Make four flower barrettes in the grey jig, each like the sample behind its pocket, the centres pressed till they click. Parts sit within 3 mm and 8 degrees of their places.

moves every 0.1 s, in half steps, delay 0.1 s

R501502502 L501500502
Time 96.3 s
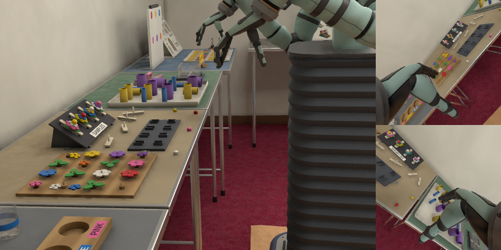C516 R517550700500600500403500523081t513490603i518589604m503590605e594556699 L526542526500600500597500476081t513510603i518411604m503411605e612533521

R501500502
Re487506488 L502500501e498498491
Re479516480 Le498502485
Re470522473 Le495504480
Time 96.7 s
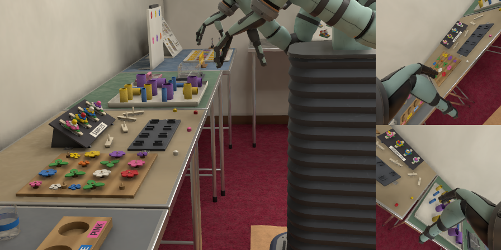C516 R518550700500600500403500523081t513490603i518589604m503590605e593557698 L526542526500600500597500477081t513510603i518411604m503411605e612533520

Re467522468 L501498502e495502480
Re464520465 Le495502480
Re466518466 L501500502e497502482
R502502501e471514469 L501502502e496502486
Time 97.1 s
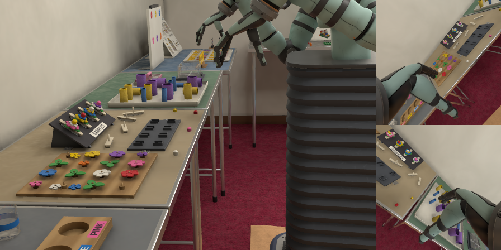C516 R517550700500600500403500523081t513490603i518589604m503590605e587562693 L526542526500600500597500477081t513510603i518411604m503411605e611534517

R502502501e480508476 L502502501e496500491
Re487502486
hold
hold
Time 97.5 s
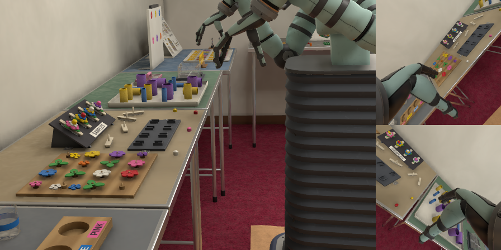C516 R517550700500600500403500523081t513490603i518589604m503590605e583565689 L526542526500600500597500477081t513510603i518411604m503411605e611535515

hold
hold
hold
Re496500513
Re498502531
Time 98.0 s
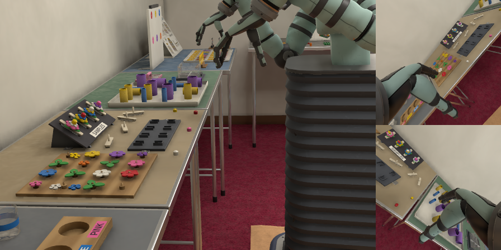C516 R517550700500600500403500523081t513490603i518589604m503590605e583564689 L526542526500600500597500477081t513510603i518411604m503411605e611535515

L503500503
hold
hold
hold
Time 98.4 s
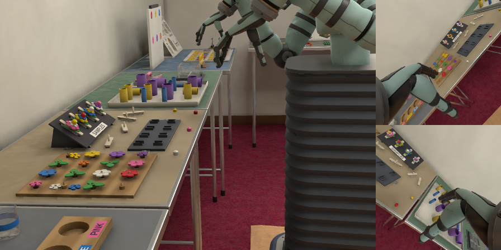C516 R517550700500600500403500523081t513490603i518589604m503590605e584565693 L526542526500600500597500477081t513510603i518411604m503411605e611535515

B502505502
B506516508
B511530514
B515541519
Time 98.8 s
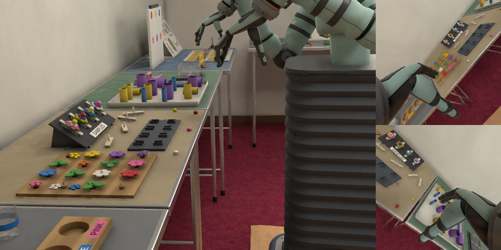C516 R516550698500600499403500522081t513490603i518589604m503590605e581565690 L526541524500600499597500478081t513510603i518411604m503411605e610535512

B517547522
B516547521
B514540518
B510527513
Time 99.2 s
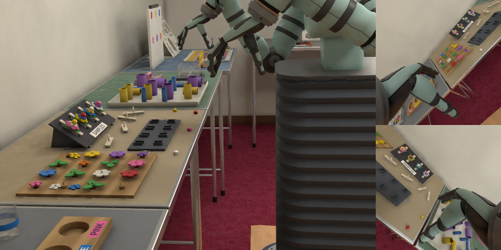C516 R499550671501600500401501516081t513490603i518589604m503590605e567565670 L521543498501600500599500484081t513510603i518411604m503411605e607535494

B504512506
hold
hold
hold
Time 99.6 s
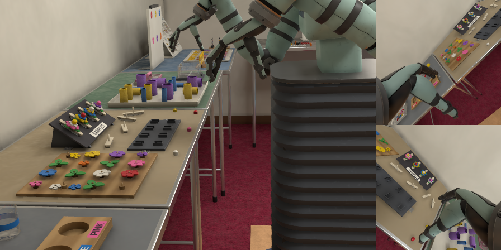C516 R495550663500600500401500514081t513490603i518589604m503590605e562565663 L521542491500600500599500486081t513510603i518411604m503411605e607535488

hold
hold
hold
hold
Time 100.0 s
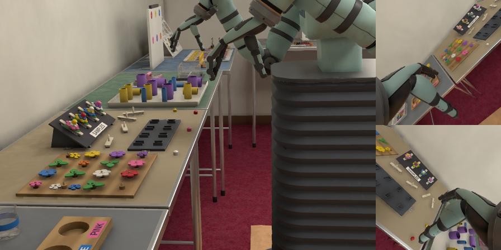C516 R495550663500600500401500514081t513490603i518589604m503590605e562565663 L521542490500600500599500486081t513510603i518411604m503411605e606535488

hold
R503502503
Ri499500500m500490501
Ri497500500m500463490
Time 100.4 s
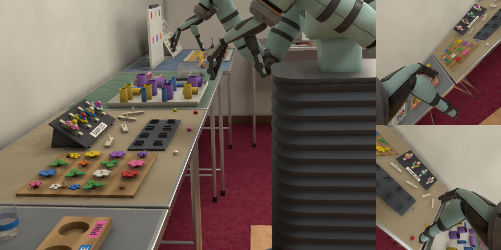C516 R495550663500600500401500514081t513490603i518589604m503590605e562565663 L521542491500600500599500486081t513510603i518411604m503411605e606535488

Ri496500500m501451469
Ri496500500m502464462
Rm501484471
Rm501496488
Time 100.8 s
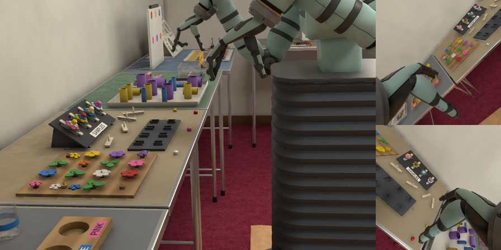C516 R495550663500600500401500514063t513490603i514589604m504541578e562565663 L521542491500600500599500486081t513510603i518411604m503411605e606535488

Rm500498494
Rm500500496
Rm500500497
Li499500500m500510501
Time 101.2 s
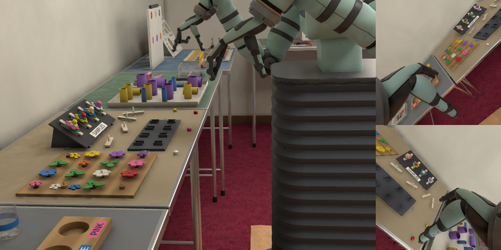C516 R495550663500600500401500514060t513489603i513588604m505537564e562565663 L521542491500600500599500486081t513510603i518411604m503411605e606535488

Li497500500m500536490
Li496500500m501549469
Li496500500m502536462
Lm501516472
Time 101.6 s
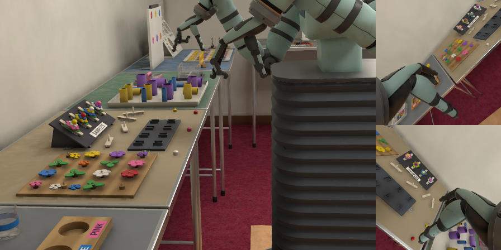C516 R495550663500600500401500514060t513489603i513588604m505537562e562565663 L521542491500600500599500486069t513510603i515411604m504447594e606535488

hold
Lm500502494
Lm500501496
L501502502
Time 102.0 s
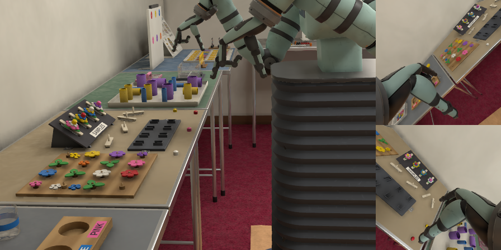C516 R495550663500600500401500514060t513489603i513588604m505537562e562565663 L521542491500600500599500486061t513511603i513411604m505463566e606535488

L494504507502500501500
L483510518506500500500
L469518531513502499500
L455522543516502500500e457516498
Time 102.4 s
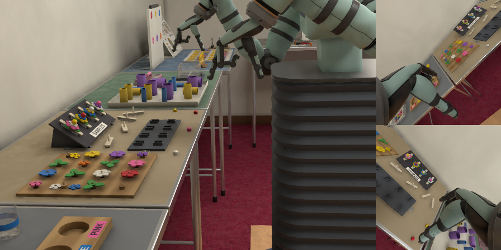C516 R495550663500600500401500514060t513489603i513588604m505537562e562565663 L519543492501600502599500486061t513511603i513411604m505464563e604536487

L443526555519502499500e444522501
L435530571522504496500e432518500
L426532587524504494500
L421532598524504494500
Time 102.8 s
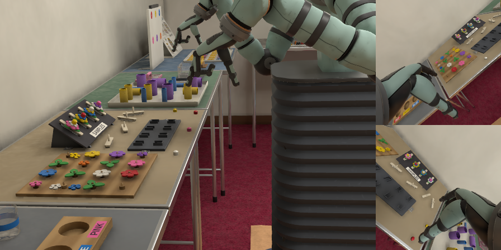C516 R495550663500600500401500514060t513489603i513588604m505537562e562565663 L506549505503599517599500484061t513511603i513411604m505464563e592540487

L422530609521506491500
L423528620517506490500e399498511
L426528625513504489500e396490515
L435526623510502488500e395482519
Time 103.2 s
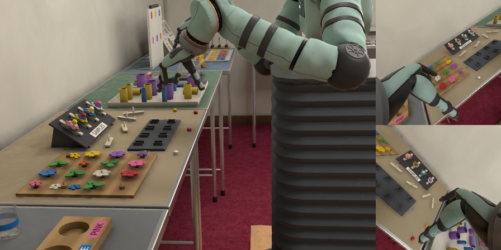C516 R495550663500600500401500514060t513489603i513588604m505537562e562565663 L488555529512594532598495479061t513511603i513411604m505464563e571541489

L441526616503500488500e397472521
L446528603498498491500e400460522
L451528588491496493500e408450524
L454528568487492496500e414440524
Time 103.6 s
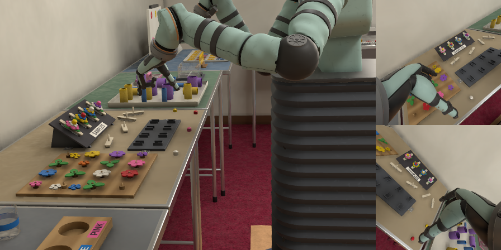C516 R495550663500600500401500514060t513489603i513588604m505537562e562565662 L474562554522592534596485478061t513511603i513411604m505464563e548535494

L456524548484490500500e425434523
L456522525481486503500e433432523
L453516504480484505500e444428522
L450510484481482509500e453426518
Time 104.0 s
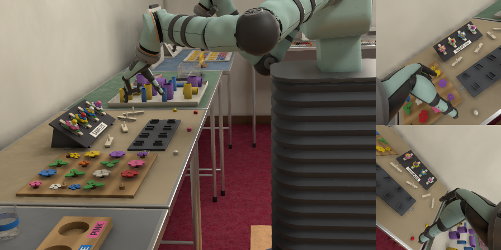C516 R495550663500600500401500514060t513489603i513588604m505537562e562565662 L464568565522595523597481488061t513511603i513411604m505464563e531521499

L450502470480482511500e465428515
L453494460480482513500e470436517
L457486455482484514500e480440513
L462484452486486513500e485446510
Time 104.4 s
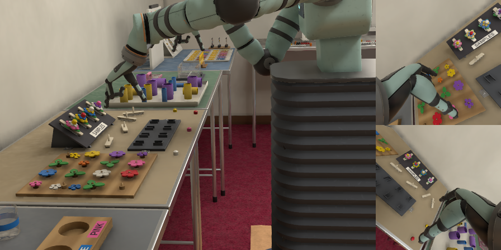C516 R495550663500600500401500514060t513489603i513588604m505537562e562565662 L452569558512599511599487504061t513511603i513411604m505464563e522506503

L467482455489486511500e489454509
L473482461489488511500e492464508
L481486470492492508500e494472507
L489492480495494505500e499482502
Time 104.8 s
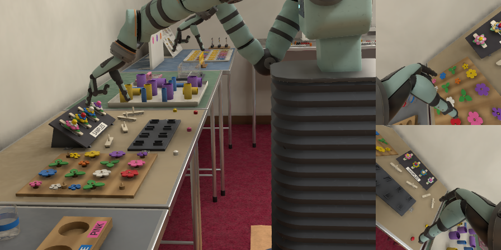C516 R495550663500600500401500514060t513489603i513588604m505537562e562565662 L444565548503600503599497515061t513511603i513411604m505464563e520496505

L496494493e499490502
hold
hold
hold
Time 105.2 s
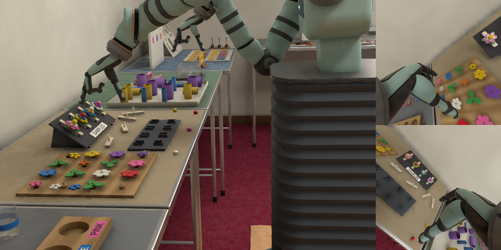C516 R495550663500600500401500514060t513489603i513588604m505537562e562565662 L442563545501600500598499518061t513511603i513411604m505464563e520494505

hold
hold
L506502502
hold
hold
L501500502
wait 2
R496500493500498500500
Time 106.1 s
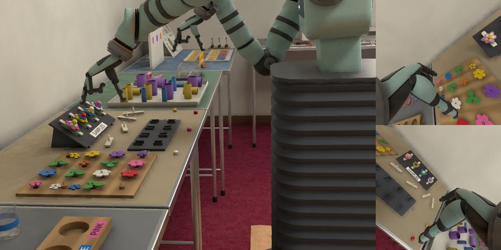C516 R495550663500600500401500514060t513489603i513588604m505537562e562565662 L442564545501600500598499518061t513511603i513411604m505464563e520494505

R482496466498490501500e480488505
R466494428493482502500e467482516
R455496392492476500500e450472521
R455504365491472493500e437458526
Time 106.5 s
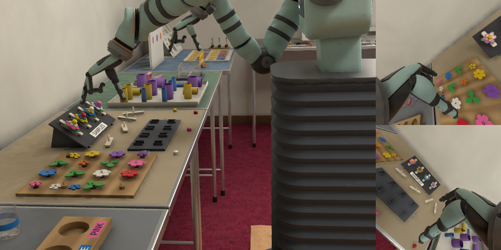C516 R491549654500600498400500507060t513489603i513588604m505537562e558563664 L442564545501600500598499518061t513511603i513411604m505464563e520494505

R464524353492472483500e426444533
R477550365497482474500e421432538
R484576402503500466500e418418541
R478596461511522461500e421404544
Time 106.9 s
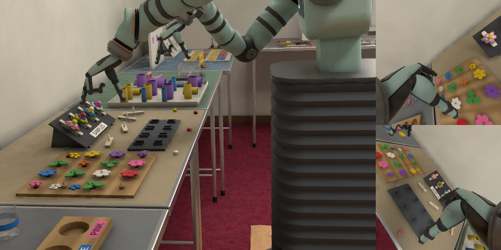C516 R483554623513599497401513489060t513489603i513588604m505537562e543552670 L442564545501600500598499518061t513511603i513411604m505464563e520494505

R460598530516548465500e429390545
R433580598518574474500e438382543
R412548650519594491500e450382538
R402512680519600507500e463390529
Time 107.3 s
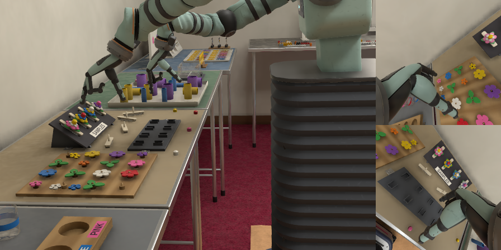C516 R474574627539592499411537525060t513489603i513588604m505537562e528529679 L442564545501600500598499518061t513511603i513411604m505464563e520494505

R404480687519594522500e474404518
R416462674522582533500e484426506
R435454650523566536500e488446497
R452454620520550533500e491462493
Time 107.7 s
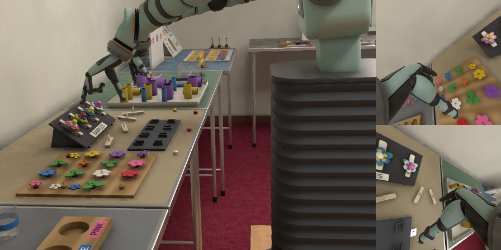C516 R453573666522597491448520583060t513489603i513588604m505537562e522509683 L442564545501600500598499518061t513511603i513411604m505464563e520494505

R468460586516534525500e494474490
R481472553512520518500e496486491
R493486525e498492493
R502498507503502503500
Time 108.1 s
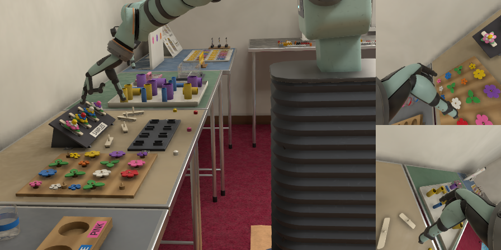C516 R443564687501600499472502596060t513489603i513588604m505537562e521502683 L442564545501600500598499518061t513511603i513411604m505464563e520494505

hold
hold
hold
hold
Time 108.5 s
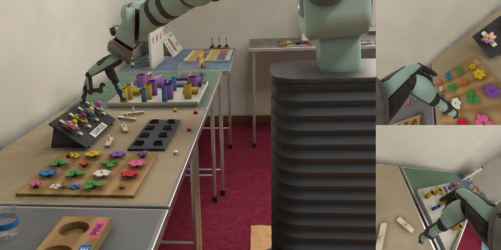C516 R443563687500600500473500596060t513489603i513588604m505537562e521502683 L442564545501600500598499518061t513511603i513411604m505464563e520494505

R506502502
R508502502
R508502502
hold
